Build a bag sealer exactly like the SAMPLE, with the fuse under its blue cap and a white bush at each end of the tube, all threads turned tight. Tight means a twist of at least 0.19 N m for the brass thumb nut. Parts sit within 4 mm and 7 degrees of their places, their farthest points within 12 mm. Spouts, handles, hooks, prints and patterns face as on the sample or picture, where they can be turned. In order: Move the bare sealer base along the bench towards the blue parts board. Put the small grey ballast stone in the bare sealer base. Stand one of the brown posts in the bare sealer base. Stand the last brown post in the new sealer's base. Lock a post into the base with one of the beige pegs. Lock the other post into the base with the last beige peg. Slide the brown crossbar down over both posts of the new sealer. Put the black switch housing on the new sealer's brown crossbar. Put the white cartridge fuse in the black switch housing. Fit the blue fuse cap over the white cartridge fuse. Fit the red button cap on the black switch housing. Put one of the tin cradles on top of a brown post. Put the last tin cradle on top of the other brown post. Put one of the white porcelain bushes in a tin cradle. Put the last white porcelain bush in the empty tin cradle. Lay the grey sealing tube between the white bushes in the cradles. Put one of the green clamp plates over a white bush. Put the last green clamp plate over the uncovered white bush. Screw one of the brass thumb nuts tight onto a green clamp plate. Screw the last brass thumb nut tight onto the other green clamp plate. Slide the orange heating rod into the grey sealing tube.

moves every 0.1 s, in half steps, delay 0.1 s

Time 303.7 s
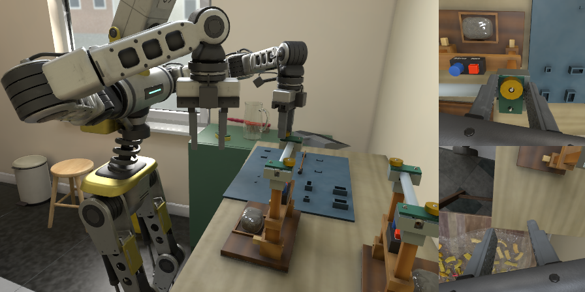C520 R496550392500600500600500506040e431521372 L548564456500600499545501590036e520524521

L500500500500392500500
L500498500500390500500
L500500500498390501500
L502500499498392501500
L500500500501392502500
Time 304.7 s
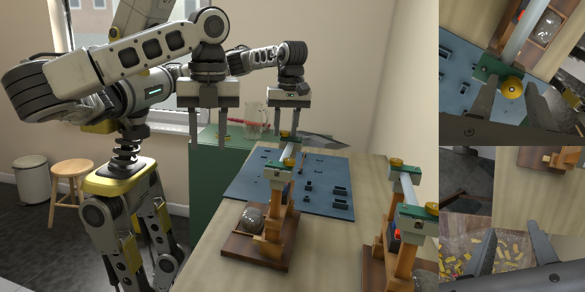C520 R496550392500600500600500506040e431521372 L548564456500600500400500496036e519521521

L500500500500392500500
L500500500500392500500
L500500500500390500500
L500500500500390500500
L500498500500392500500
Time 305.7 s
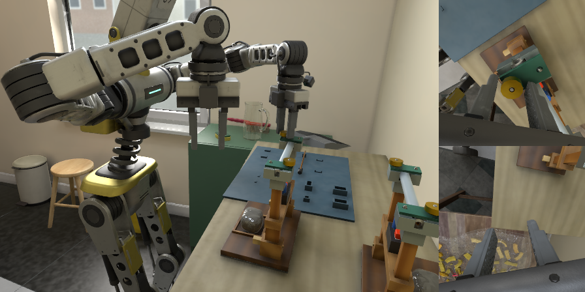C520 R496550392500600500600500506040e431521372 L548564456500600499561500420036e518517521

L499500498500392500500
L500500500500394500500e494486500
L501500502500404500500
L500500500500442500500
L499500498500480500500
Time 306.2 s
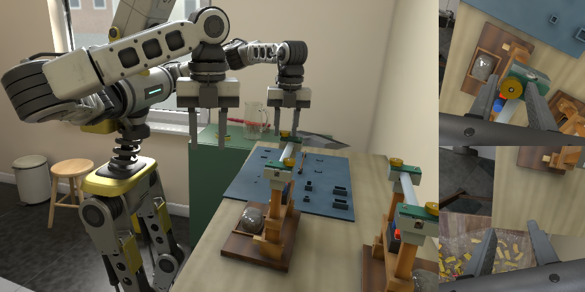C520 R496550392500600500600500506040e431521372 L548564456500600499600500494036e517515521

hold
hold
L500500500500544500464
L500500500500588500500
L501502502500604500500
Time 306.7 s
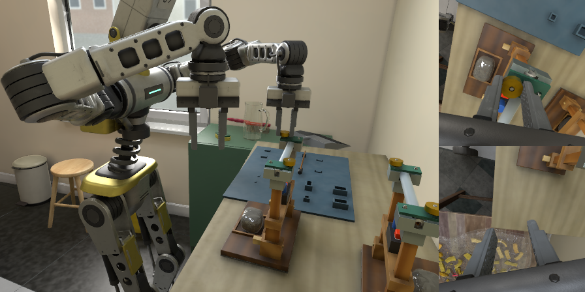C520 R496550392500600500600500506040e431521372 L547564455500600500593500464024e517515521

L501502502500606500500
L500502500500608500500
L500502500500610500500
L500502500500610500500
L500502500500608500500
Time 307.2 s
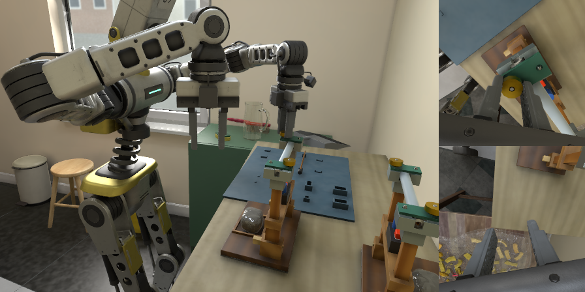C520 R496550392500600500600500506040e431521372 L548564456500600500527500404024e518517521

L500502500500608500500
L500502500499608498500
L500502500500608500500
L502502499500610500500
L500502500500610500500
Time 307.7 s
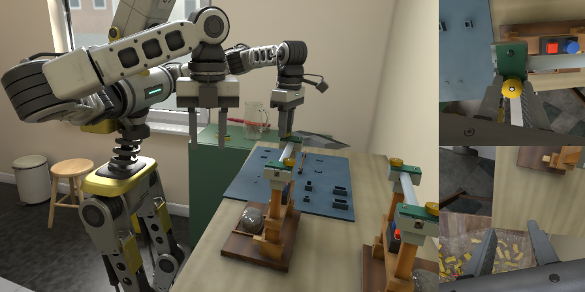C520 R496550392500600500600500506040e431521372 L548564456500600500424500435024e519520521

L500502500500608500500
L500502500500608500500
L500504500500610500500
L500504500500610500500
L500504500500608500500
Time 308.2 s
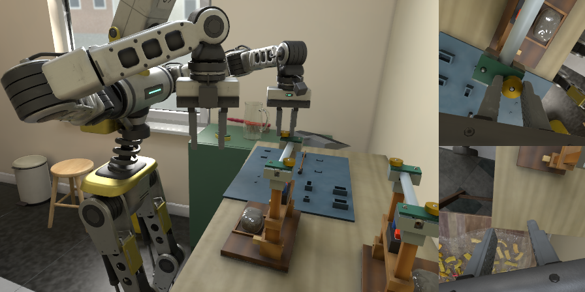C520 R496550392500600500600500506040e431521372 L548564456501600499403501523024e519521521

L500504500501608502500
L500504500501610502500
L499504498500610500500
L499504498500604500500
L500504500500578500500
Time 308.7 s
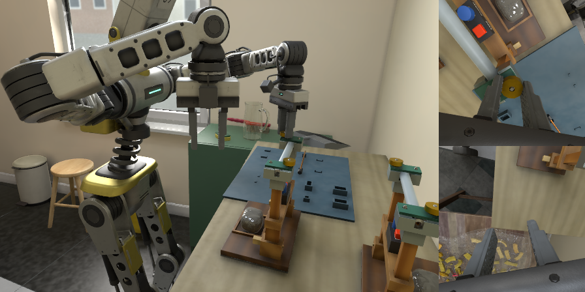C520 R496550392500600500600500506040e431521372 L548564456501600499469501595024e520523521

L500504500501550502500
L500504500501538502500
L500504500500536500500
L500504500500536500500
L500504500500542500500
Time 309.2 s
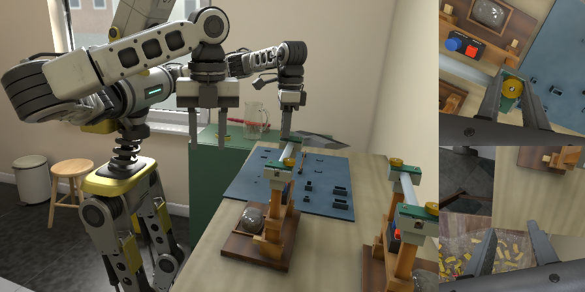C520 R496550392500600500600500506040e431521372 L548564456500600499516501599024e520523521

L500504500500566500500
L500504500500592500500
L500504500500604500500
L500504500502598499500
L500504500503560500500
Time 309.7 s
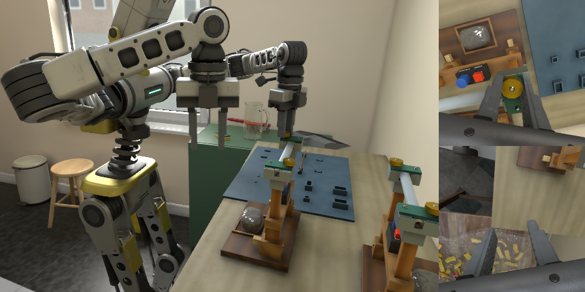C520 R496550392500600500600500506040e431521372 L548564456500600499579500561024e520524521

L500504500501520502500
hold
hold
L500500500500500500500
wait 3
L500502500500456500511
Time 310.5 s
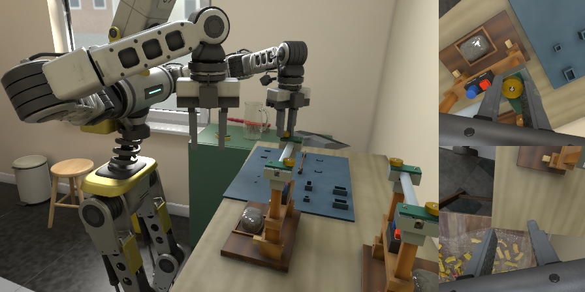C520 R496550392500600500600500506040e431521372 L548564455500600499589500545024e520524521

L500502500500412500500
L500502500500394500500
L500500500500392500500
L500498500498392501500
L500498500498392501500
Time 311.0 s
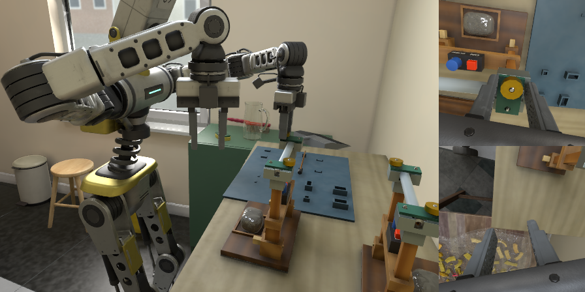C520 R496550392500600500600500506040e431521372 L548564455500600500525500597035e520524521

L500500500500392500500
L500500500501390502500
L500500500500390500500
L500500500500392500500
L500500500498392501500
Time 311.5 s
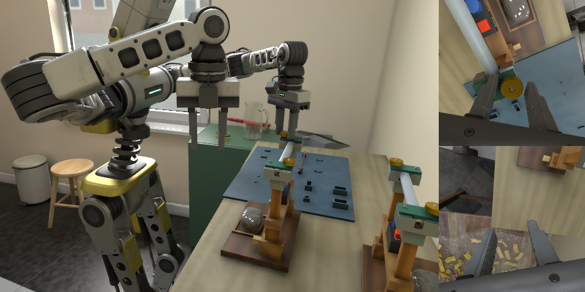C520 R496550392500600500600500506040e431521372 L548564455500600500437500578035e520523521

L500500500500392500500
L500500500500392500500
L499500498500390500500
L500500500500390500500
L500500500500392500500
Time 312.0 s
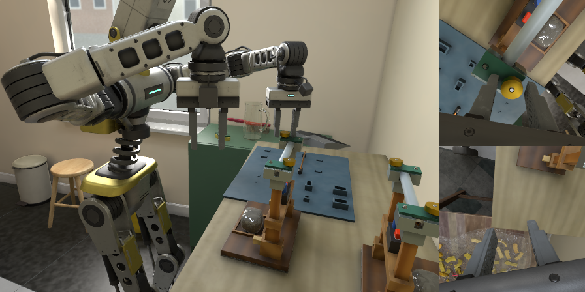C520 R496550392500600500600500506040e431521372 L548564455500600500401500485035e519522521

L501500502498392501500
L500500500498392501500
L500500500500392500500
L499500498501390502500
L500500500501390502500
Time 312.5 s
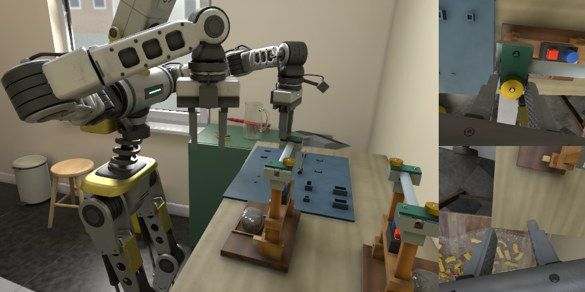C520 R496550392500600500600500506040e431521372 L548564456500600499462499408035e519521521

L500500500500392500500
L500500500500392500500
L501500502500390500500
L500500500500392500500
L500500500500392500500e494486500
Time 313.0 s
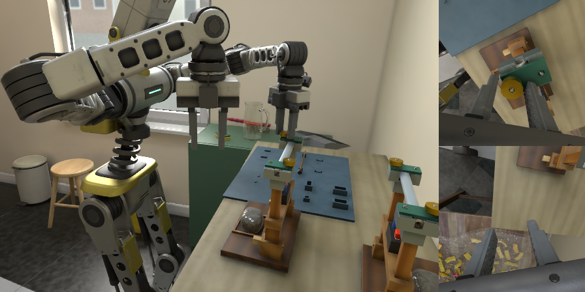C520 R496550392500600500600500506040e431521372 L548564456500600499561499421035e519519521

L500500500500394500500
L500500500498404501500
L500500500498440501500
hold
hold
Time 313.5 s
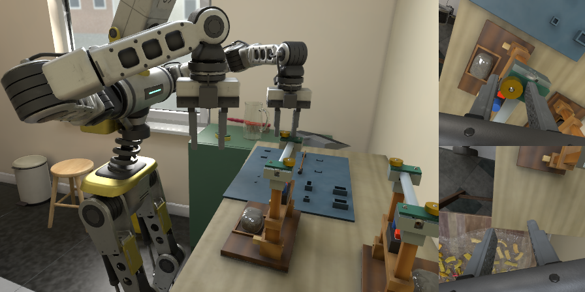C520 R496550392500600500600500506040e431521372 L548564456500600499600500495035e518517521

hold
L500500500500544500465
L500500500500588500500
L500502500500604500500
L500502500502606499500
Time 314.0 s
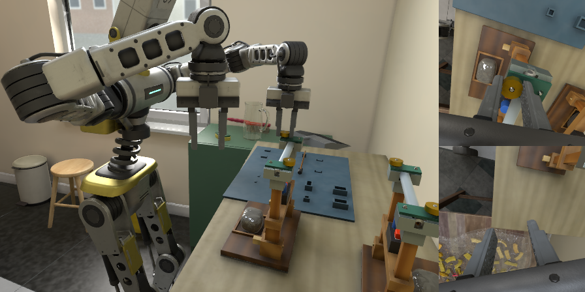C520 R496550392500600500600500506040e431521372 L548564456500600499593500464024e518518521

L500502500502608499500
L500502500500610500500
L500502500500608500500
L500502500500608500500
L500502500500610500500
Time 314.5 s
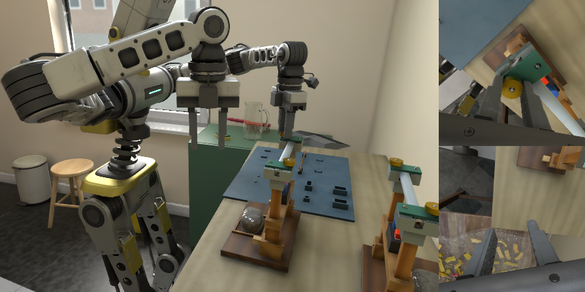C520 R496550392500600500600500506040e431521372 L548564455500600500517500402024e519520521

L500502500500604500500
L500502500497578500500
L500502500498552501500
L502502499498538501500
L502502499498536501500
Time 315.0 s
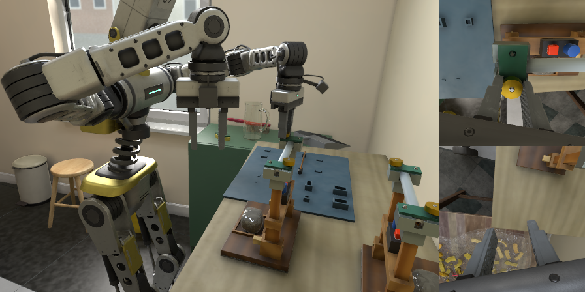C520 R496550392500600500600500506040e431521372 L548564456500600500440500420024e519521521

L500502500497536500500
L500502500499540498500
L500502500498566501500
L502502499498594501500
L502502499498606501500
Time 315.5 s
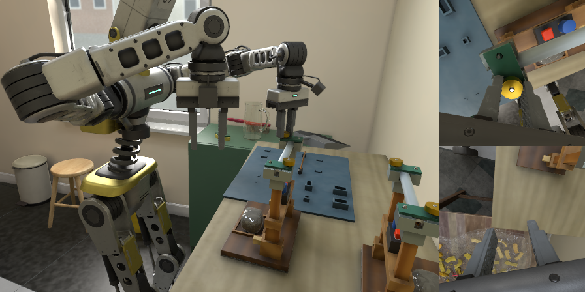C520 R496550392500600500600500506040e431521372 L548564456500600500412500453024e519522521

L500502500498608501500
L500502500497610500500
L500502500498604501500
L500502500498578501500
L499502498498552501500
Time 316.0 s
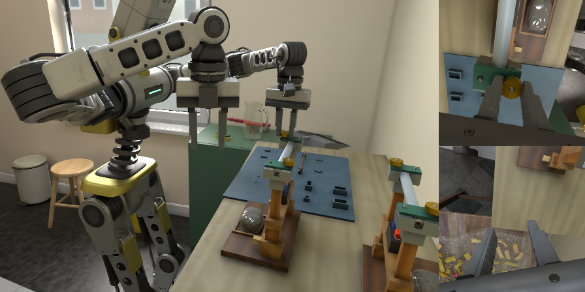C520 R496550392500600500600500506040e431521372 L548564456501600500413500550024e520523521

L500502500498540501500
L500502500498536501500
L500502500498536501500
L500502500498540501500
L500502500498566501500
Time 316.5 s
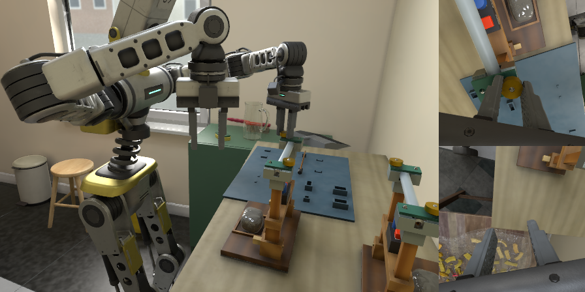C520 R496550392500600500600500506040e431521372 L548564456501600500444500583024e520523521

L500502500498594501500
L500502500498606501500
L500502500500604503500
L500502500500578503500
L499502498498552501500
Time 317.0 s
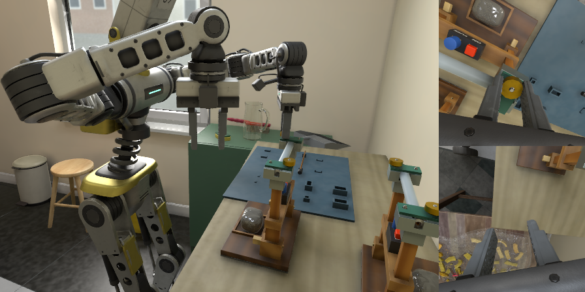C520 R496550392500600500600500506040e431521372 L548564456501600500519500598024e520524521

L500502500498540501500
L500502500498536501500
L500502500500536500500
L500502500500540500500
L500502500500564500500
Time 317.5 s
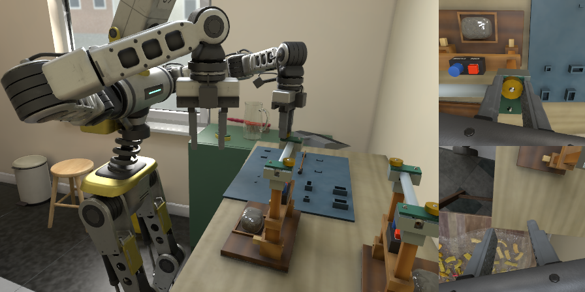C520 R496550392500600500600500506040e431521372 L548564456501600500557500582024e520524521

L500502500500582500500
L500502500501556502500
hold
L500502500498504501500
L500502500498500501500
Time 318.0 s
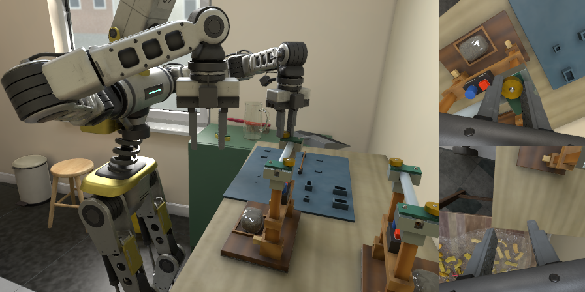C520 R496550392500600500600500506040e431521372 L548564455500600500589500546024e520525521

L500502500500492500512
L500502500500456500500
L500502500498416501500
L500500500498396501500
L500498500501392502500
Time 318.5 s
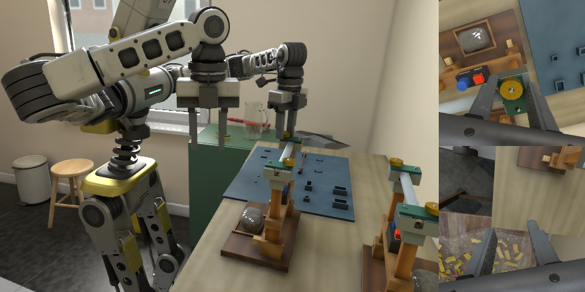C520 R496550392500600500600500506040e431521372 L548565455500600499570500572036e520525521

L500498500501392502500
L500498500498392501500
L500500500497392500500
L500500500500392500500
L500500500501390502500
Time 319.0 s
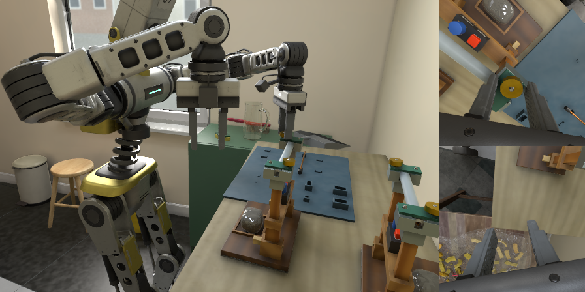C520 R496550392500600500600500506040e431521372 L548565456500600499474501597036e520524521

L500500500500390500500
L500500500500392500500
L500500500500392500500
L499500498500392500500e497488500
L500500500500392500500
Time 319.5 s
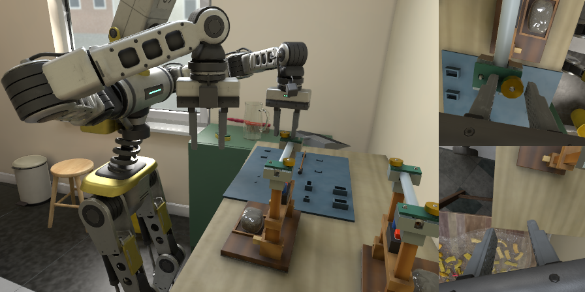C520 R496550392500600500600500506040e431521372 L548565456500600500401500517036e520522521

L500500500498390501500
L500500500498390501500
L500500500500392500500
L500500500500392500500
L500500500500392500500
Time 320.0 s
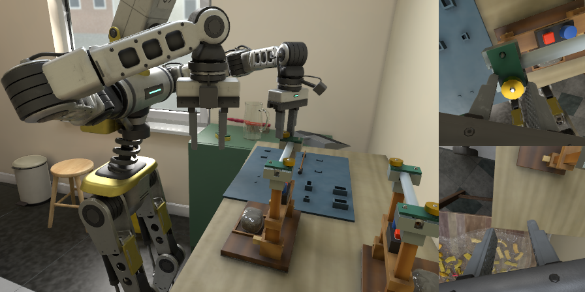C520 R496550392500600500600500506040e431521372 L548565456500600499428500431036e519521521

L500500500501392502500
L500500500501390502500
L500500500500390500500
L500500500500392500500
L500500500498392501500
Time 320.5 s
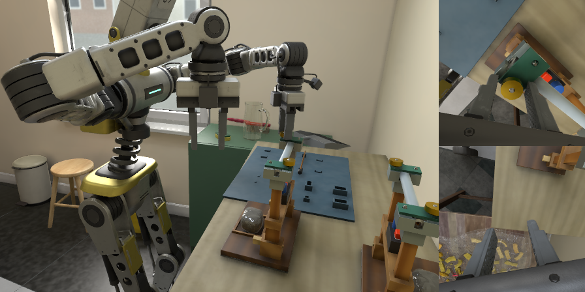C520 R496550392500600500600500506040e431521372 L548565455500600500523500403036e519520521

L500500500500392500500
L501500502500392500500
L500500500500394500500
L500500500500402500500
L499500498498440501500
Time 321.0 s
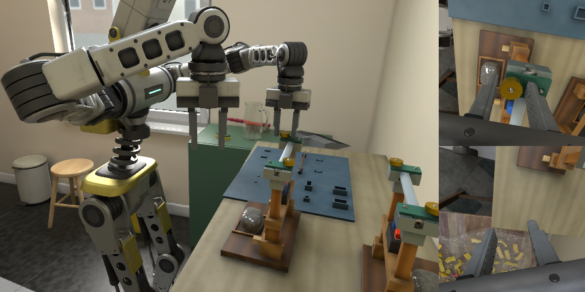C520 R496550392500600500600500506040e431521372 L548565456500600499595499469036e518518521

hold
L501500502500498500500
hold
L500500500500506500464
L500500500500538500500
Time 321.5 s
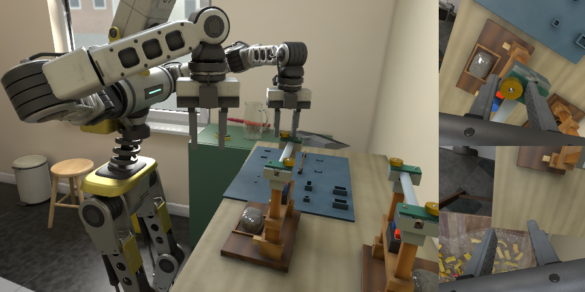C520 R496550392500600500600500506040e431521372 L548565456500600499600500496036e518517522

L500500500500572500500
L500500500500588500500
L500502500502588499500
L500502500502574499500
L500502500500558500500
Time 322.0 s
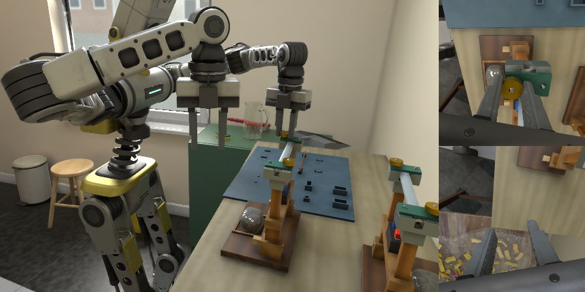C520 R496550392500600500600500506040e431521372 L548565455500600500579500438025e519519521

L500502500500552500500
L500502500500550500500
L500502500500550500500
L500502500498550501500
L500502500498550501500
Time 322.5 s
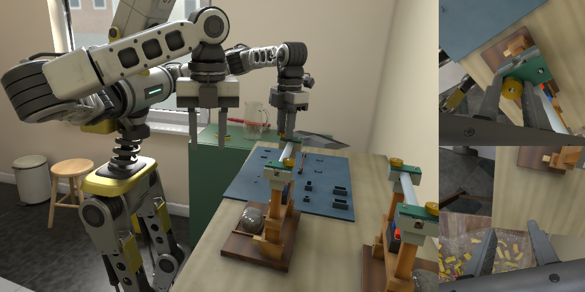C520 R496550392500600500600500506040e431521372 L547565455500600500533500406025e519520521

L501502502497550500500
L500502500497550500500
L500502500500550500500
L502502499500552500500
L502502499498552501500
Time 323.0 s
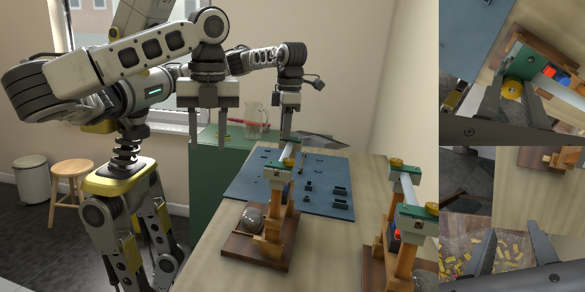C520 R496550392500600500600500506040e431521372 L547565456500600500491500400025e519521521

L500502500497552500500
L500500500500482500500
hold
hold
hold
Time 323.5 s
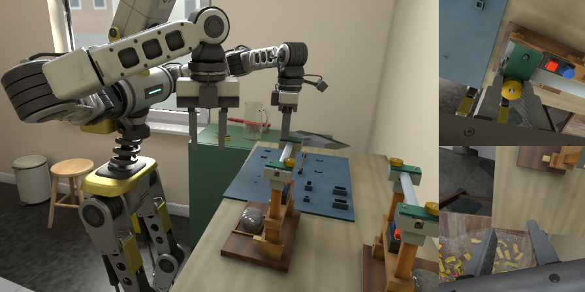C520 R496550392500600500600500506040e431521372 L548565455500600500480500402024e519521521

hold
L501500502500514500500
L501500502500526500500
L500500500500530500500
L500500500500530500500
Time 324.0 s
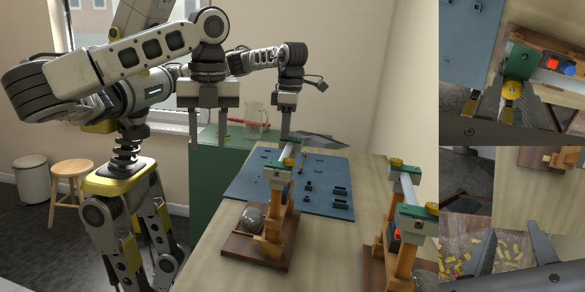C520 R496550392500600500600500506040e431521372 L548565456500600500468500405024e519521521

L500500500500520500500
hold
hold
L499500498500502500500
L499500498500500500500
L499500498499498498500
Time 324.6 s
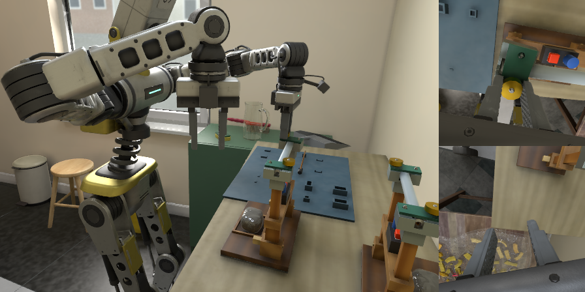C520 R496550392500600500600500506040e431521372 L548565456500600500460500408024e519521520

L499500498499496498500
L499500498500494500500
L499500498500494500500
L499500498500494500500
L499500498500494500516
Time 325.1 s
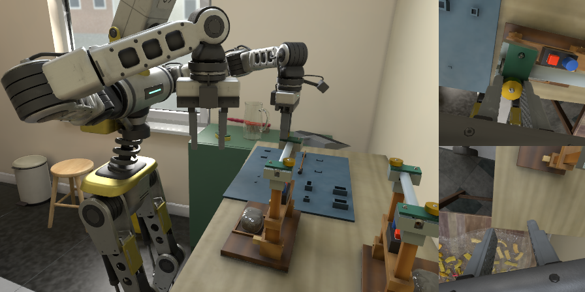C520 R496550392500600500600500506040e431521372 L548565455500600500464501407024e519521520

hold
L502500499498498501500
hold
hold
hold
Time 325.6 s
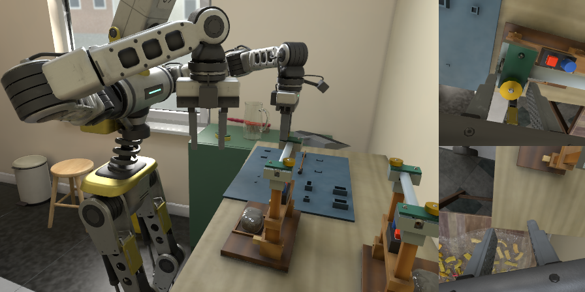C520 R496550392500600500600500506040e431521372 L548565455500600500467500406040e519521520

L498484501
L498466501
L500452500
L501448502500502500500
L505462512500508500500
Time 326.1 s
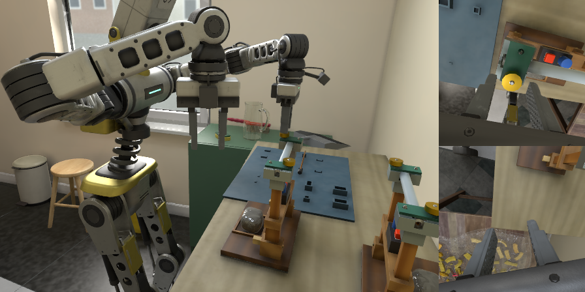C520 R496550392500600500600500506040e431521372 L548558455500600500467500406040e517518519

L511480522500512500500
L518496534500520500500
L522506544500528500500
L525514552500532500500
L528518555500534500500
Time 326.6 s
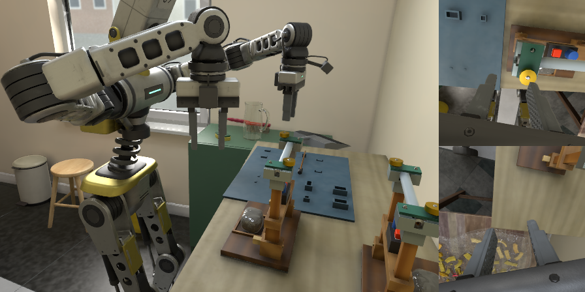C520 R496550392500600500600500506040e431521372 L551553462500600500452500412040e519516525

L528522558500536500500
L528524558502536499500
L529526557502536499500
L528526555500536500500
L526530556501536502500
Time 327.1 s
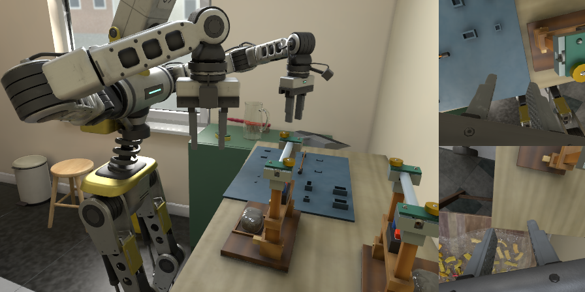C520 R496550392500600500600500506040e431521372 L559559478501600500425501433040e524520540

L526536556501536502500
L528542558500536500500
L528548558500534500500
L528556555500534500500
L528566555500536500500
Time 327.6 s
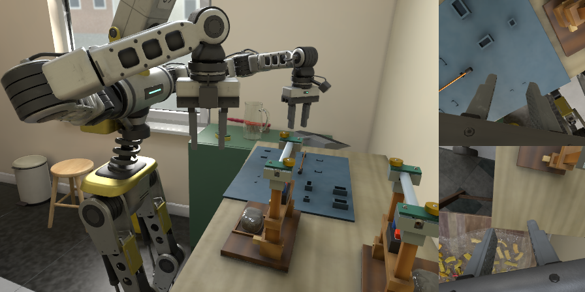C520 R496550392500600500600500506040e431521372 L567572496500600500406500465040e526528555

L529572557500536500500
L528576558500536500500
L526578556500536500500
L529578557500536500500
L529578557500536500500
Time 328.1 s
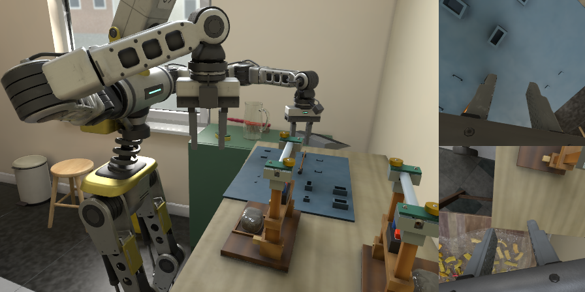C520 R496550392500600500600500506040e431521372 L574590510500600500400500496040e526536564

L528576555500536500500
L524570550500532500500
L520560543499528498500
L515544534499520498500
L511528522502514499500
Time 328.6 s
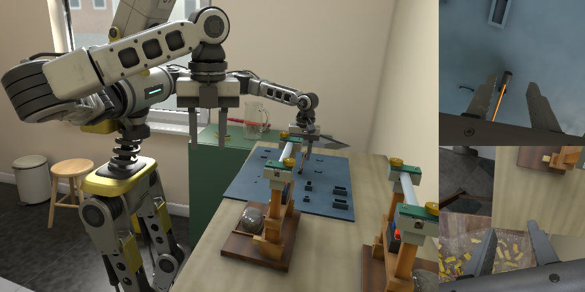C520 R496550392500600500600500506040e431521372 L581611525500600500404500529040e525547569

L506514510
L501504502500502500500
hold
hold
hold
L499518498
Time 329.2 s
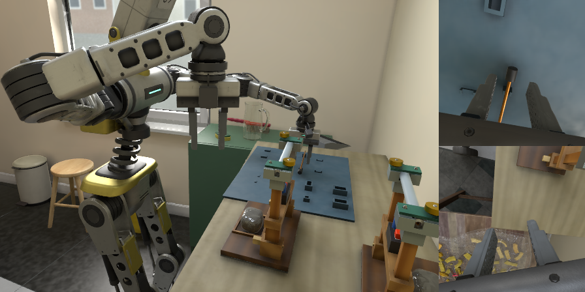C520 R496550392500600500600500506040e431521372 L582614527500600500406500534040e525548569

L500536497
L500544497
L500544500
L500532500500498500500
L500520500
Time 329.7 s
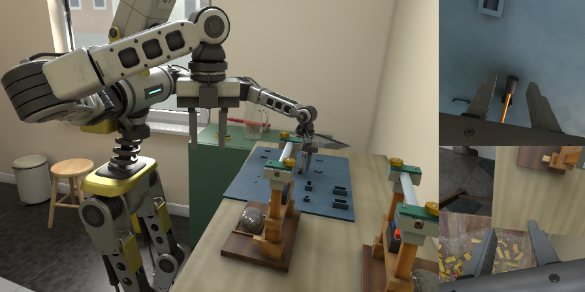C520 R496550392500600500600500506040e431521372 L582624527500600500406500533040e525553567

L500508500500500500500
hold
hold
L500500500500500500460
hold
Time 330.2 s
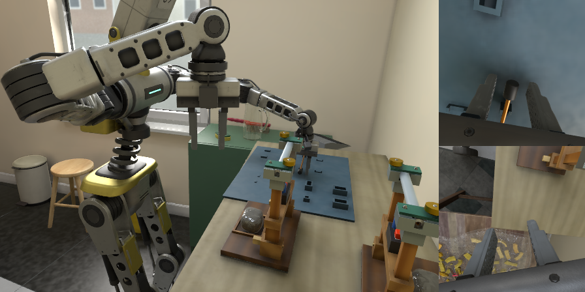C520 R496550392500600500600500506040e431521372 L582625527500600500406500533040e525553567

hold
hold
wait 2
L500484500
L500466497500498500500
L498446488500492500500
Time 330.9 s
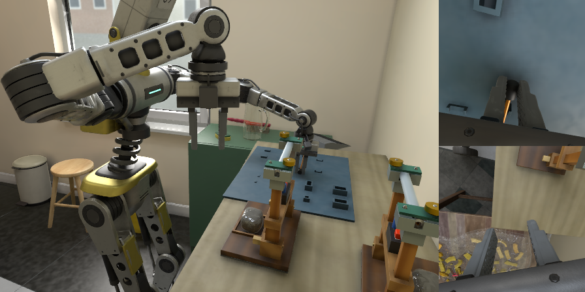C520 R496550392500600500600500506040e431521372 L582623527500600500406500533015e525552567

L492434475500484500500
L490426464500474500500
L487424456500468500500e507458486
L486426452501466502500
L487426451503466500500
